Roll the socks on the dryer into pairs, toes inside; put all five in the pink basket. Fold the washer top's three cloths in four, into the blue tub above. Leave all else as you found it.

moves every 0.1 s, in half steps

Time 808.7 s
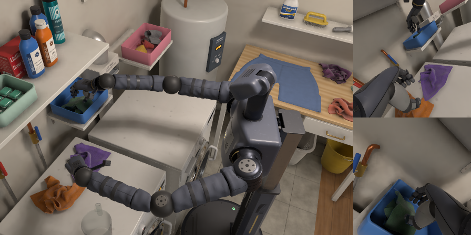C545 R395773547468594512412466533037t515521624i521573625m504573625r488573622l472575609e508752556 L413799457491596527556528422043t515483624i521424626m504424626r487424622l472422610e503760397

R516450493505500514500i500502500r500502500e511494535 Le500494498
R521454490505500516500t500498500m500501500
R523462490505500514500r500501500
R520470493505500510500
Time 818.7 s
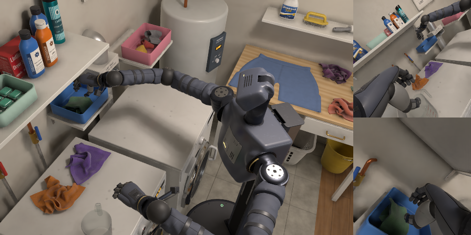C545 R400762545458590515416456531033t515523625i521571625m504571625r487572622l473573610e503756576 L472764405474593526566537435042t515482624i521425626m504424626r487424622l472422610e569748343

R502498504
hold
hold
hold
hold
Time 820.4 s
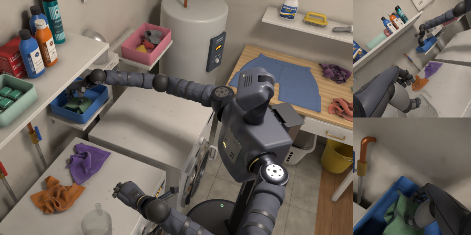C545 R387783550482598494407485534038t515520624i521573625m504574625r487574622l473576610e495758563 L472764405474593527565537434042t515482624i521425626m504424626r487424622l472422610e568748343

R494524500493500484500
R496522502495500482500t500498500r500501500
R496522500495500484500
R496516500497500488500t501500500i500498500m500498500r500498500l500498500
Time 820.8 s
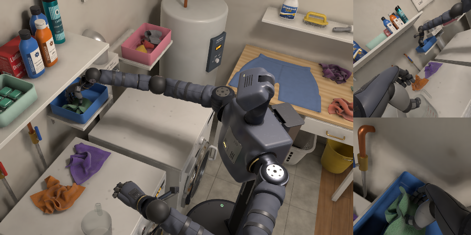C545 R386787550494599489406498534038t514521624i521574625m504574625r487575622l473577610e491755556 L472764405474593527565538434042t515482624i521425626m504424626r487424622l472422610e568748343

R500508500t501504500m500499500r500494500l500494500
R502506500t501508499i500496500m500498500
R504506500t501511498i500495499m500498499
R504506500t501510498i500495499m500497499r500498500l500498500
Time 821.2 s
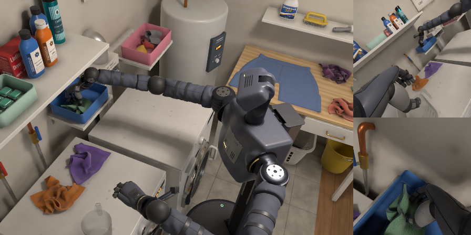C545 R387788550497599488406501534030t515527623i521570625m504572625r487569622l472571610e490754554 L472764405474593527565538434042t515482624i521425626m504424626r487424622l472422610e568748343

R502506500500500502500t501508498i500496499m500497499r500497500l500498500
R504504500m500497500
R506502500502500502500t501504500i500497500l500498500
R506502500502500504500t500504500m500498500
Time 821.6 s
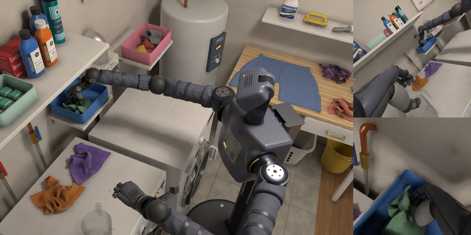C545 R388788550496599489406500534021t516533622i521567624m504570625r487567622l472569610e492756557 L472764405474593527565538434042t515482624i521425626m504424626r487424622l472422610e568749343

R506502498t500504500i500497500m500497500r500498499l500498500
R506502498502500506500i500497500m500496500r500497499l500498500
R506502498503500508500t500503499i500496499r500496500l500497499
R506502500503500510500t500503499m500496499
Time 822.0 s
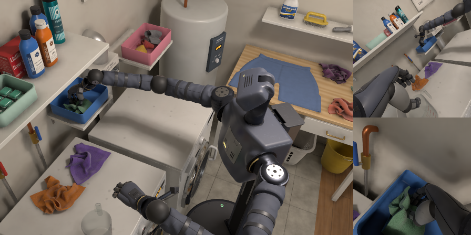C545 R389788549492599490406495534016t516536622i521565625m504567625r487565622l472566609e494758561 L472764405474593527565538434042t515482624i521425626m504424626r487424622l472422610e568748343

R506502500505500512500t500503499i500496499r500497500l500498500
R508502497505500510500t500503500
R506502498503500508500e514504521
R504502498502500506500l500499500
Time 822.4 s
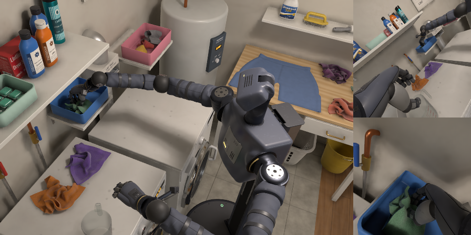C545 R390787549484599493407488533012t516538622i521564624m504565624r487563622l472564609e497760566 L472764405474593527565538434042t515482624i521425626m504424626r487424622l472422610e568748343

Rt500502500i500496500m500498500r500498500
R502502500500500502500l500499500
Rt500503499m500498500r500498500l500498500
Ri499495499m500497500r500497500l500498500
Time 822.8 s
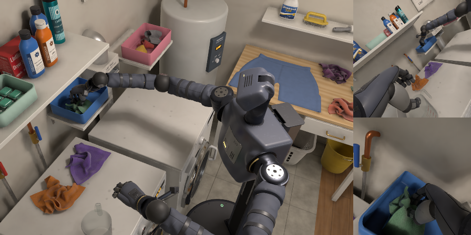C545 R390787549483598493407486533010t516538622i521563625m504564625r487562622l472563609e497760567 L472764405474593527565537434042t515482624i521425626m504424626r487424622l472422610e568748343

Rt500504499l500498500
hold
Rm500498499
R502490500502500504500t500504499i500496499m500497499r500498499l500499500
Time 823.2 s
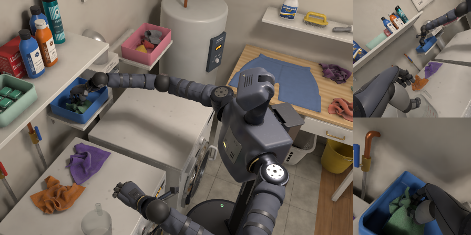C545 R390787549482598493407486533009t516539622i520562625m504563625r487560622l472561609e497760567 L472764405474593527565538434042t515482624i521425626m504424626r487424622l472422610e568748343

R506478498505500508500
R508466497505500512500
R508458497505500514500t500504499i500496499r500499500l500499500
R508462497503500514500
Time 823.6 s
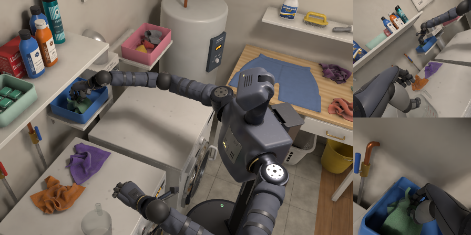C545 R392779549474596497409476533007t516539622i520561625m504561624r487558621l472560609e499760570 L472764405474593527565537434042t515482624i521425626m504424626r487424622l472422610e568748343

R506470498503500510500r500499500
R502484498502500506500t500505499i500496499m500498500
hold
Rr500499500l500499500
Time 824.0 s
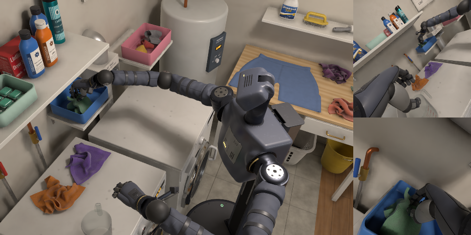C545 R392776548470595498410472532006t516540623i520561625m504561625r487558621l472560609e500759572 L472764405474593527565537434042t515482624i521425626m504424626r487424622l472422610e568748343

Rt500505498i500495498m500497499
Rr500498500l500498500
Rr500499500
Ri500495499
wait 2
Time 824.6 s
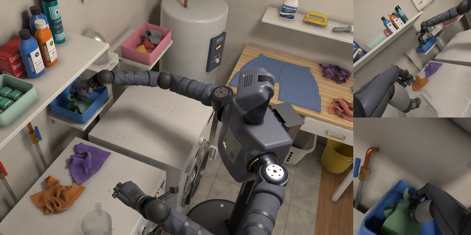C545 R392776548470595498410472532006t516539622i521560625m504560625r487556622l472558609e500759572 L472764405474593527565537434042t515482624i521425626m504424626r487424622l472422610e568748343

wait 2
R502496500
R504482500505500510500
R508464497507500520500
R510452495512500525500
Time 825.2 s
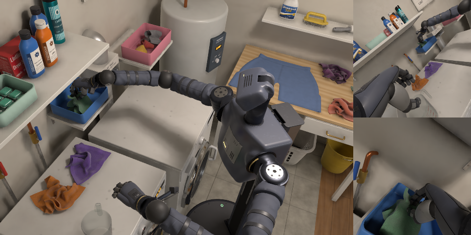C545 R392772548463593501412465531006t516539622i521560625m504560625r487556622l472558609e502759574 L472764405474593527565537434042t515482624i521425626m504424626r487424622l472422610e568748343

R512444495514500529500
R514440493514500531500
R516440493512500531500e518492523
R519442489512500529500
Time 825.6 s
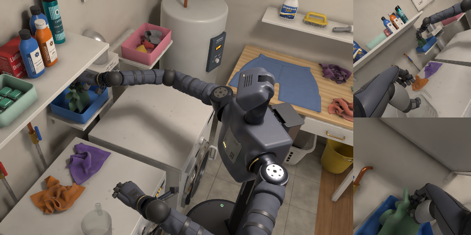C545 R394759547443581510423442527005t516540622i521560625m504560625r487556622l472558609e506759579 L472764405474593527565537434042t515482624i521425626m504424626r487424622l472422610e568748343

R523442486512500527500
R529446482510500525500
R535450479510500521500
R540458477509498517500
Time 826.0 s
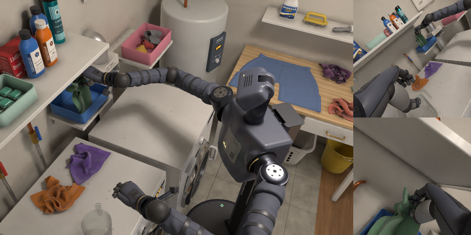C545 R400746543428568516436426521005t516540622i521560625m504560625r487556622l472558609e508758582 L472764405474593527565537434042t515482624i521425626m504424626r487424622l472422610e568748343

R542468475507498514500
R542482469t500505499
R544492465502498502500
R547496458502498498500
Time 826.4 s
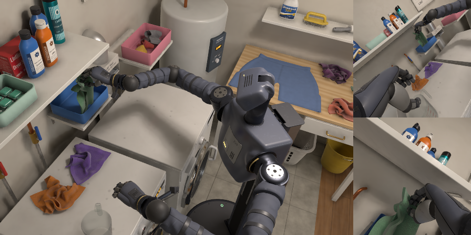C545 R410741537424562517440422517005t516540623i521560625m504560625r487556622l472558609e510758583 L472764405474593527565537434042t515482624i521425626m504424626r487424622l472422610e568748343

R549500452502498494500t500506498r500499500e491494493
R548500446501498492500e487496489
R548500444501498492500e483502483
R546502444499496492500e480498479
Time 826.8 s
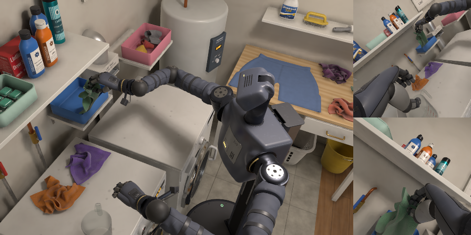C545 R421741525426565517436424516005t516540623i521560625m504560625r487555622l472558609e507758581 L472764405474593527565538434042t515482624i521425626m504424626r487424622l472422610e568748343

R544504445499496490500
R540510445499494488500
R536522443499494488500
R530538444497494486500
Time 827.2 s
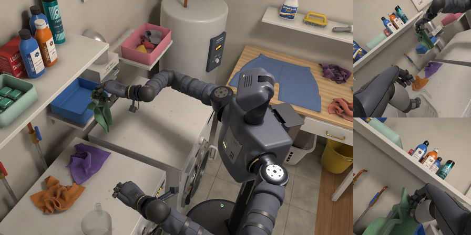C545 R430744513431571514430430514005t516540623i521560625m504560625r487555621l472558609e502759575 L472764405474593527565537434042t515482624i521425626m504424626r487424622l472422610e568749343

R526554442497492484500
R524564444497492484500
R522570446497492484500
R518576449499492484500e490524473
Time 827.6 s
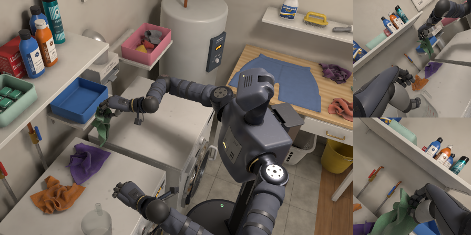C545 R436758500440579508421439511005t516540623i521560625m504560624r487555621l472558609e499764568 L472764405474593527565537434042t515482624i521425626m504424626r487424622l472422610e568749343

R518576451499494484500e490522471
R517578453499494484500i500495499m500498500e492526471
R515578453499494484500
R511564461497494486500
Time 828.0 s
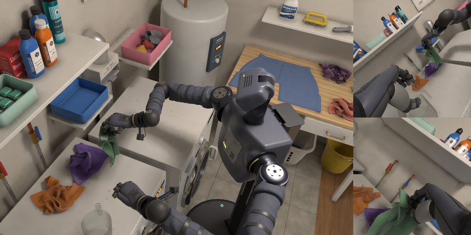C545 R440776489449586505414449507004t516540623i521559625m504559625r487555621l472558609e497770562 L472764405474593527565537434042t515482624i521425626m504424626r487424622l472422610e568749343

R508546473497496490500t500507498i500495498m500498499r500499500l501499500
R505524488500498496500
hold
hold
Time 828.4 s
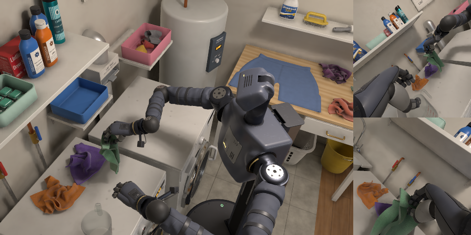C545 R441783485453588503412453506004t516540623i521559625m504559625r487554622l473557609e497774560 L472764405474593527565537434042t515482624i521425626m504424626r487424622l472422610e568748343

hold
hold
hold
hold
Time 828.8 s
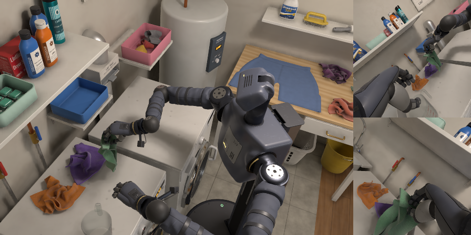C545 R441783485453588503412453506004t516540623i521559625m504559625r487554622l473557609e497773560 L472764405474593527565537434042t515482624i521425626m504424626r487424622l472422610e568749343

hold
hold
hold
hold
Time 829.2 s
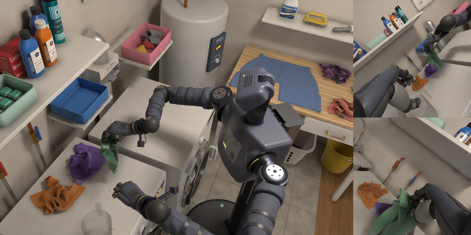C545 R441783485453588503412453506004t516540623i521559625m504559625r487554622l473557609e497773560 L472764405474593527565537434042t515482624i521425626m504424626r487424622l472422610e568749343

hold
hold
hold
hold
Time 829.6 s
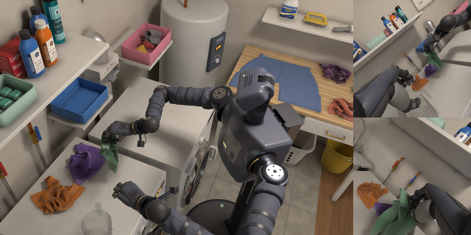C545 R441783486453588503412453506004t516540623i521559625m504559625r487554622l473557609e497773560 L472764405474593527565537434042t515482624i521425626m504424626r487424622l472422610e568749343

hold
hold
hold
hold
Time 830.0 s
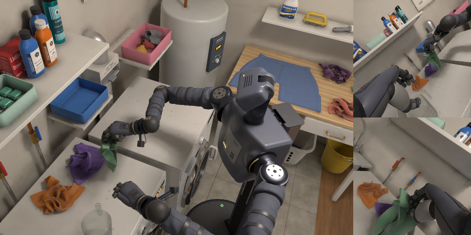C545 R441783486453588503412453506004t516540623i521559625m504559625r487554622l473557609e497773560 L472764405474593527565537434042t515482624i521425626m504424626r487424622l472422610e568749343

hold
hold
hold
hold
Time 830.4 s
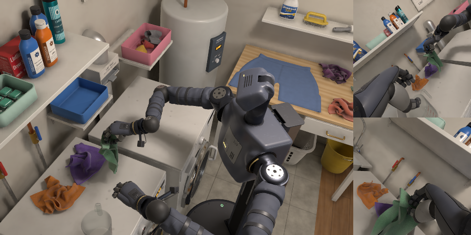C545 R441783486453588503412453506004t516540623i521559625m504559625r487554622l473557609e497773560 L472764405474593527565537434042t515482624i521425626m504424626r487424622l472422610e568749343

hold
hold
hold
hold
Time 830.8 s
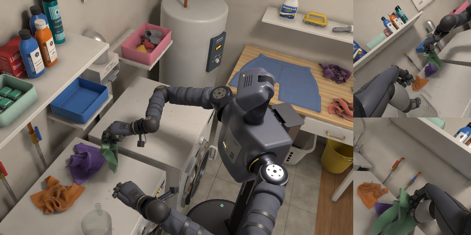C545 R441783486453588503412453506004t516540623i521559625m504559625r487554622l473557609e497773560 L472764405474593527565537434042t515482624i521425626m504424626r487424622l472422610e568749343

hold
hold
B500500492
B500500478
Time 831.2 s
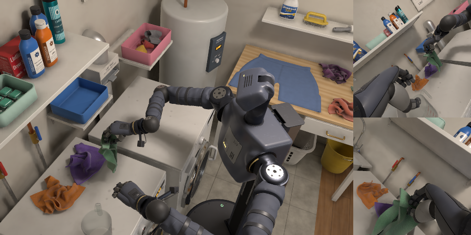C545 R442783486453588504412453507004t516540623i521559625m504559625r487554622l473557609e498773561 L472764406474593527565538434042t515482624i521425626m504424626r487424622l472422610e567749343

R500500502 L498500504 B500500460
B500500447
B500500438
R500500506 B500500434
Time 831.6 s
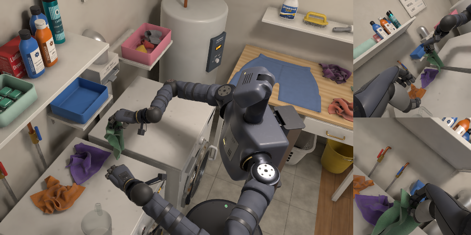C545 R445783511454588511414453520004t515540623i521559625m504559625r487554622l473557609e512773575 L462764427478593531554538425042t515482624i521425626m504424626r487424622l472422610e547749350

B500500435
Rm500497499 L502498500 B500500441
B500500450
B500500463
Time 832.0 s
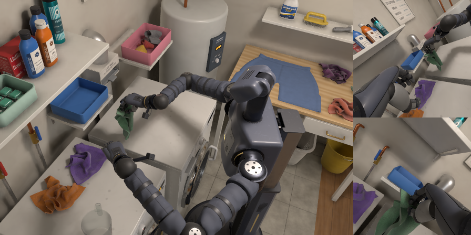C545 R454783540457588519419453535004t515540623i521559625m504559625r487554622l473557609e532773591 L455764453484593534539537416042t515482624i521425626m504424626r487424622l472422610e525748362

R500500496 L500500496 B500500480
hold
R499498492 L501500492
hold
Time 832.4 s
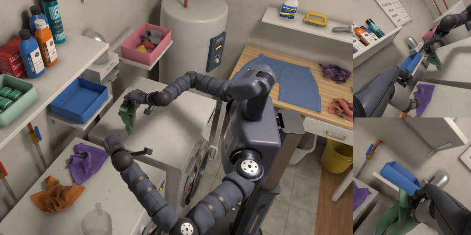C545 R456783544458588520420453538004t514540623i521559625m504559625r487554622l473557609e536774593 L454764458485593534536537415042t515482624i521425626m504424626r487424622l472422610e521749365

hold
hold
hold
hold
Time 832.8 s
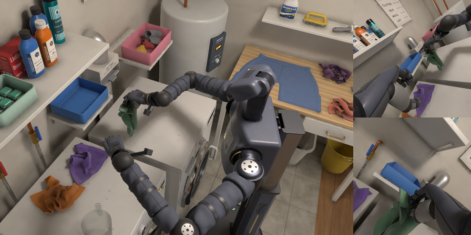C545 R456783544458588520420453538004t514540623i521559625m504559625r487554622l473557609e535774592 L454764458485593534536537415042t515482624i521425626m504424626r487424622l472422610e521749365

hold
hold
hold
hold
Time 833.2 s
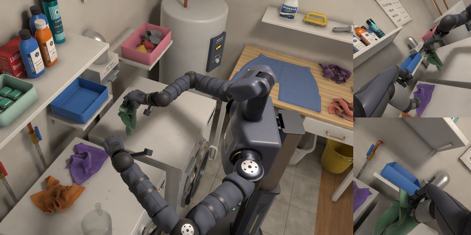C545 R456783544458588520420453538004t514540623i521559625m504559625r487554622l473557609e535774592 L454764458485593535536538415042t515482624i521425626m504424626r487424622l472422610e521749365

hold
R506500506500494498500
R513500513500486498500
R517502519498480498500
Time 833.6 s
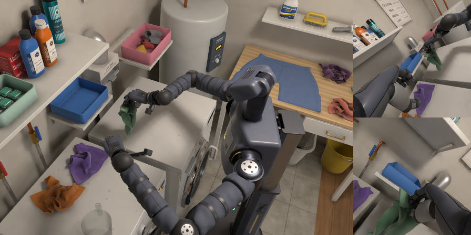C545 R457783545457589518418454534004t515540623i521559625m504559625r487554622l473557609e538773595 L454764458485593535536538415042t515482624i521425626m504424626r487424622l472422610e521749365

R522504522498476496500
R526502526498472494500
R528502528498470494500
R528502528500468496500
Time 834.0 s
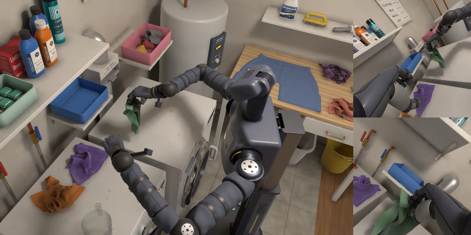C545 R462784550458590508411457517004t515540623i521559625m504559625r487554622l473557609e552768606 L454764458485593535536538415042t515482624i521425626m504424626r487424622l472422610e521749365

R528502530500468494500
R530502530498466494500
R528504530500466494500
R528502530500468494500
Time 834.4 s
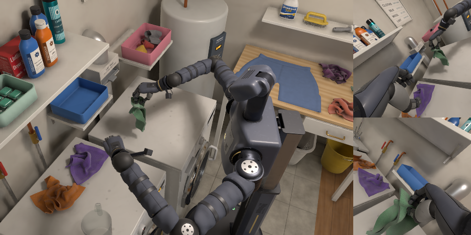C545 R469785557461592498408461493004t516540623i521559625m504558625r487554622l473557609e569759614 L455764458485593535536538415042t515482624i521425626m504424626r487424622l472422610e521749365

R528502528500468494500
R528502528500466494500
R526502530502466494500
R526502530502468496500
